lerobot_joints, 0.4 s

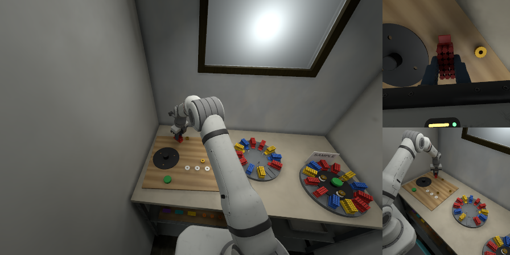R joints -25 58 72 7 44 -35, 683 311 95, 8 13 -99, 82 -57 -1, 25. Torso joints 589. Base. Camera 7 159 807, 73 7 -67, 10 -99 0
{"j1.pos": -25.0, "j2.pos": 57.7, "j3.pos": 71.7, "j4.pos": 7.2, "j5.pos": 43.7, "j6.pos": -35.4, "grip.pos": 22, "t1.pos": 589.4, "forward.pos": 0.0, "left.pos": 0.0, "turn_left.pos": 0.0}

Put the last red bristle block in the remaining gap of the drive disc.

{"j1.pos": -15.9, "j2.pos": 47.7, "j3.pos": 90.9, "j4.pos": 11.3, "j5.pos": 35.8, "j6.pos": -42.8, "grip.pos": 15, "t1.pos": 589.4, "forward.pos": -0.1, "left.pos": 0.0, "turn_left.pos": 0.0}
